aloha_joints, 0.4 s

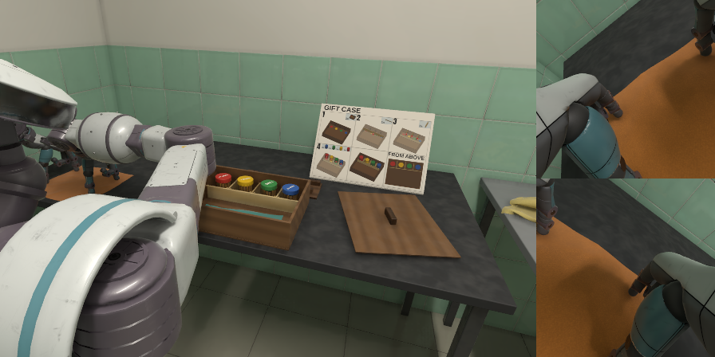R joints 129 -12 -93 72 54 -86 90, 766 376 799, 1 0 -100, 100 -6 1, 70, tips 21 -4 153, 21 119 155, 9 54 93. L joints 116 78 -77 90 87 -53 1, 788 579 801, 0 0 -100, -98 19 0, 70, tips 21 4 153, 21 -120 154, 9 -54 93. Torso joints 234. Base. Camera -124 -430 1334, 88 20 -43, 23 -97 3
[2.018, 1.370, -1.341, 1.576, 1.514, -0.931, 0.015, 0.59, 0.021, 0.004, 0.153, 0.021, -0.120, 0.154, 0.009, -0.054, 0.093, 2.247, -0.215, -1.622, 1.258, 0.939, -1.507, 1.568, 0.59, 0.021, -0.004, 0.153, 0.021, 0.119, 0.155, 0.009, 0.054, 0.093, 0.234, 0.000, 0.000, 0.000]

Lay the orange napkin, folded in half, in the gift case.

[2.013, 1.369, -1.342, 1.575, 1.514, -0.926, 0.014, 0.58, 0.022, 0.003, 0.153, 0.022, -0.119, 0.154, 0.009, -0.054, 0.093, 2.245, -0.215, -1.623, 1.258, 0.936, -1.506, 1.568, 0.58, 0.021, -0.003, 0.153, 0.022, 0.118, 0.155, 0.009, 0.055, 0.092, 0.234, 0.000, 0.000, 0.000]
